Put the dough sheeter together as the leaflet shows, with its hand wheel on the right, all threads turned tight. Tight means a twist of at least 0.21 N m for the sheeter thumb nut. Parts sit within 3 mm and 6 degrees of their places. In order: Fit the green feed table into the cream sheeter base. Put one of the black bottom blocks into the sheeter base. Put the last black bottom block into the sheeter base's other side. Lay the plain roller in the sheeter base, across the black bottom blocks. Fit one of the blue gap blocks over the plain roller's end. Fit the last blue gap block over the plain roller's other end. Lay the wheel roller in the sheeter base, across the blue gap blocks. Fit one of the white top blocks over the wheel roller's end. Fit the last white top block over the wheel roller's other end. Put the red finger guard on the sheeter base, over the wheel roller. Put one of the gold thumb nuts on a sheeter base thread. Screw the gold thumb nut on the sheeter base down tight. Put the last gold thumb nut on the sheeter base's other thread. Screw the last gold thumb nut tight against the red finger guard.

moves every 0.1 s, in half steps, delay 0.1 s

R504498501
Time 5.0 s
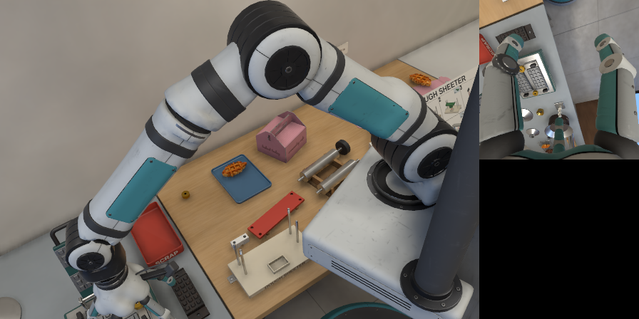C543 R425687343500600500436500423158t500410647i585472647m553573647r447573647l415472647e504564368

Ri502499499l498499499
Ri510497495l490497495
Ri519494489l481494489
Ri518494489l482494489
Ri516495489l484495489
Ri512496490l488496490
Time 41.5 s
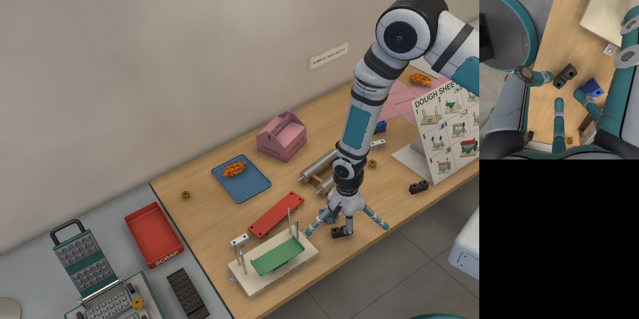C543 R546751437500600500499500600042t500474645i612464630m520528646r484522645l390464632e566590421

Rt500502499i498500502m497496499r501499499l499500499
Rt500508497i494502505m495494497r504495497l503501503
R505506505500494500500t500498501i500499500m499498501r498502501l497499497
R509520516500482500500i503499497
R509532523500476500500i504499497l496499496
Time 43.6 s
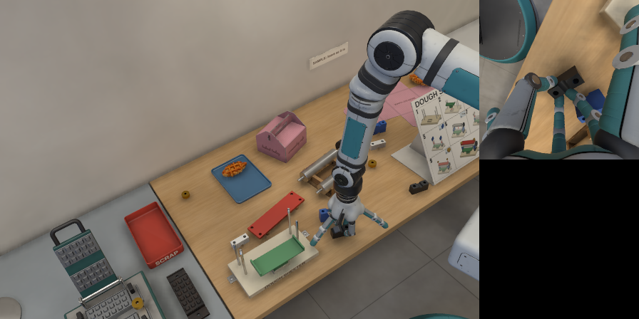C543 R548764441500600500481500598019t500482646i612463630m510514646r490514646l388464630e565602427

Rt500516490i494502505l506502505
Ri494502505m493488493l506502505
Rt500515491i494502505l506502505
Ri494502504l506502504
Ri494502504r506489494l506502504
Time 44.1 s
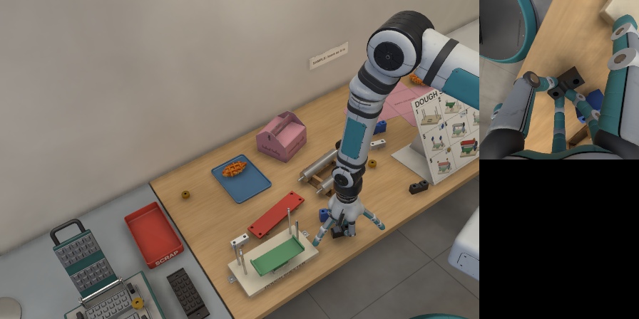C543 R548764441500600500481500598017t500483645i603466637m509513646r491514645l397467637e565602427

R502484500500496500500i494502504m494488493l507502504
R500460500500492500500i494502504l507502504
R494442499500480502500i493502504m494487493l507502504
R488436499500458502500i493502504r505488493l506502503
R482438500500444500500i494502503l505502503
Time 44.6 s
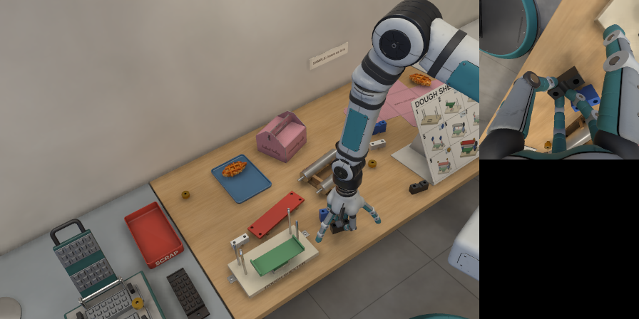C543 R546753441500600500465500594017t500483645i594469643m509513646r491514646l407470643e567592424

R475446500500440500500
R471452501500440500500
R467454501500440500500
R465456500500440500500
R463458500500440500500
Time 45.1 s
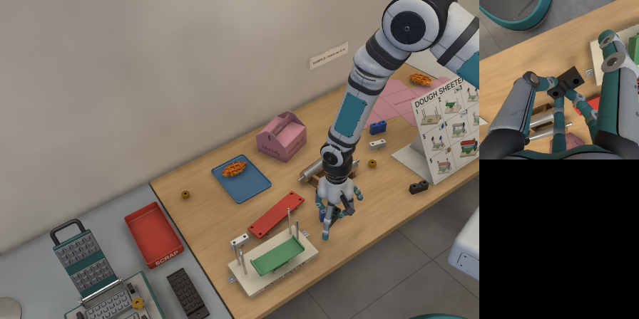C543 R537741441500600500420500560017t500483645i590470644m509513646r491513646l410471645e568583418

R461460499500440500500i499501501m495487492l501500500
R460462497500440500500
R458462496500440500500
R458464496500440500500
R455468498500440500500r504489494
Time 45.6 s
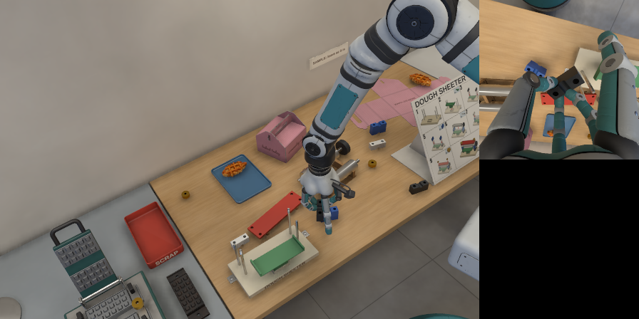C543 R526731441500600500400500508017t500483645i589471645m509513646r491513646l411471645e567579413

R453472497500438500500
R451476497500440500500
R446480496500440502500
R446486496500450502500m496486492
R449494496500470500500
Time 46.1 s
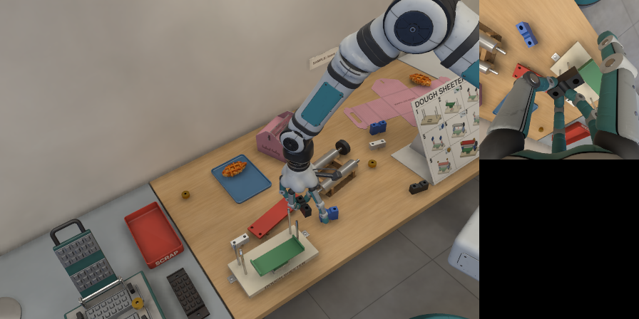C543 R511725440500600500411500455017t500483645i589471645m509513646r490513646l411471645e564580409

R466498498500486500500
R486498499
R500498500
hold
Rr503488494
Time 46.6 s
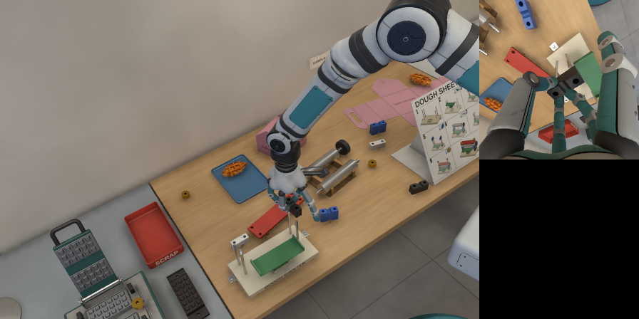C543 R506725439500600500414500450017t500482645i589471645m509513646r491513646l411471645e562582408

R502500500498500500500
R502504500
R501508502497500497500
R501508502497500497500
R501506502
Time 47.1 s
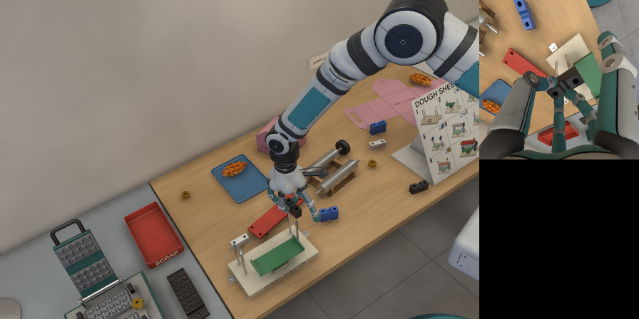C543 R506727440502600498414500450017t500482646i589471645m509513645r490513646l411471645e561585409

R501508502498500500500
R501508502
R502508500
R502506499500500500500
R502508499
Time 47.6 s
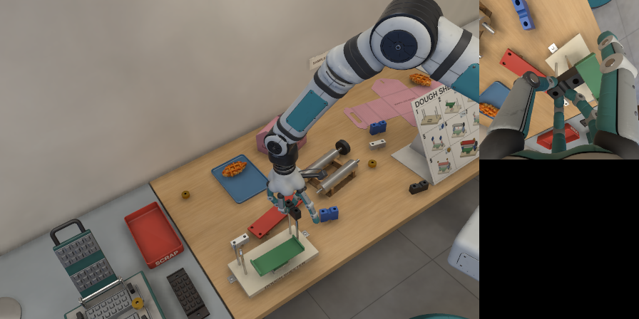C543 R506730440502600497414500450017t500482646i589471645m509512645r490513646l411471645e560587410

R504506501m497486492r502489494
R504502501
hold
hold
R502518500
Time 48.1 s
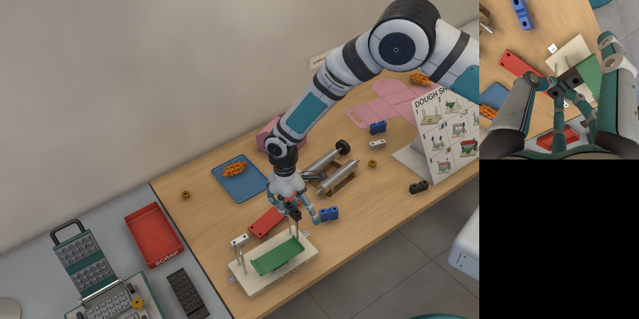C543 R506731440502600497414500449017t500482646i589471645m509512645r490513645l411471645e560588411

R502542500
R504560499
R504568499
R504570501
R504568501
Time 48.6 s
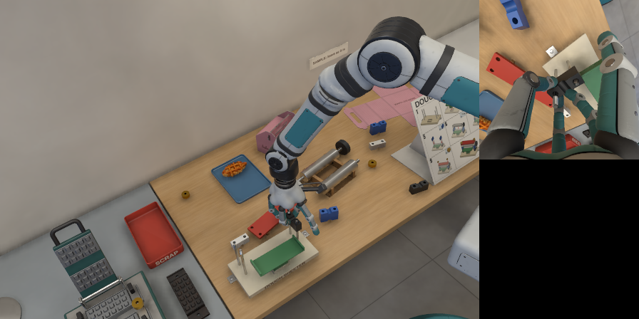C543 R506747440503600497414501449017t500482646i589471645m509512645r490513645l411471645e555600413

R504558501
R504544499
R504522499
Rt500516490m497485492r501489495
R504498501500502500500
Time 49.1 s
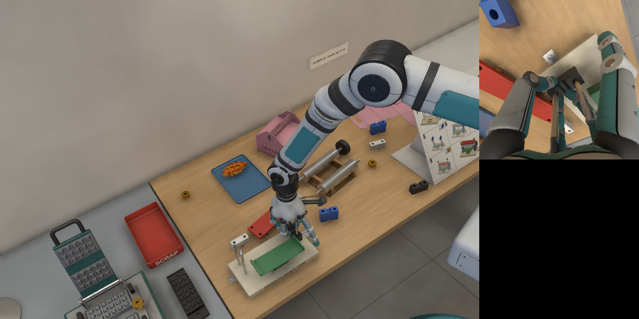C543 R506757440502600497414501449017t500482646i589471645m509512645r490513645l411471645e554608414

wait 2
Rt500512494m496490495r502492497
Rt500504498m499496498r500497499
Rt500499500m501500500r499500500
Rm501500500
Rt500499500m501500500r499500500
Rm501500499r499500499
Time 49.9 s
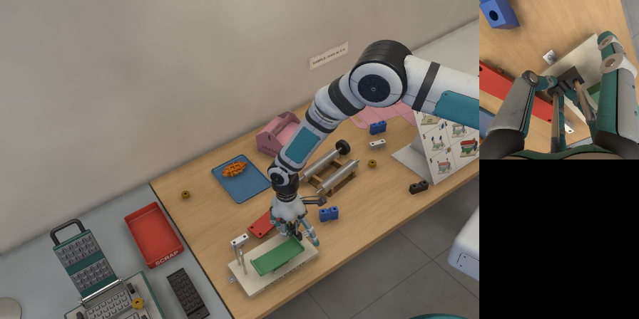C543 R506757440503600497413501450021t500481646i589471645m510514646r489515646l411471645e554609414

Rt500497499i502499499m503502499r497502499l498499499
Rt500496499m504503499r496504499
Rt500497500m504503500
Rt500499500m501502500r498502500
Rt500499501i510497494m501502501r499501501l490497495
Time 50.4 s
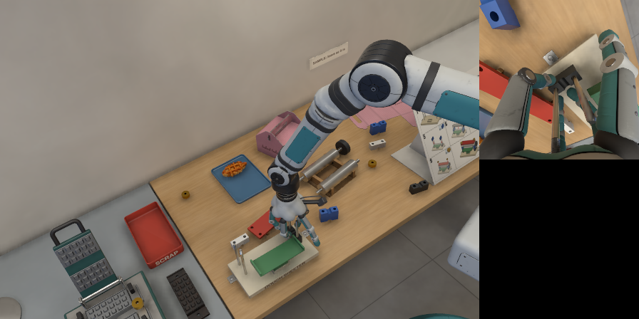C543 R506757440503600497413501450030t500477645i591471645m514518645r486518645l409470644e554609414

Ri513496492m501502501r500501501l484495491
Rt500499501i515495491m501502501r500501501l485495490
Rt500499501i512496491r500501501l489496491
Ri510497492
R502492500i507498494l496499496
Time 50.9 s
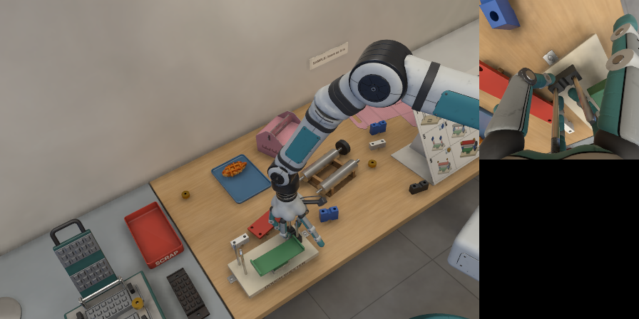C543 R506757440503600497413501450033t500475647i608465633m514519646r485520647l395465636e554609414

R502470500
R504442499i502499498
R504412499
R506396501
R523396507500502500500
